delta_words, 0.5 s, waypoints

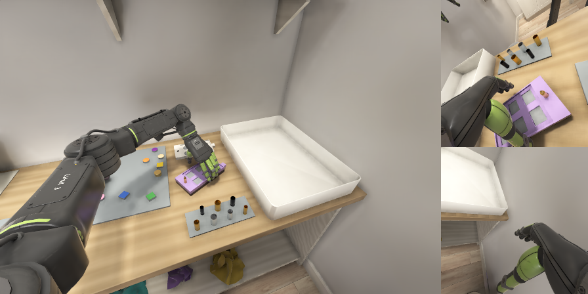R 418 303 125, 0 100 0, 39 0 92, 96, tips 15 -12 123, 21 106 124, 4 106 125, -13 107 122, -28 104 102. L -82 496 498, 0 100 7, -71 -5 70, 96, tips 15 16 121, 20 -107 124, 4 -107 124, -12 -110 120, -28 -109 99. Base. Camera 545, 0 61 79, 100 0 0

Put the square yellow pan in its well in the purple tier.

R right 0 L right 0 close 24t500496502i495501500m501563452r502570447l508570463 B500500500
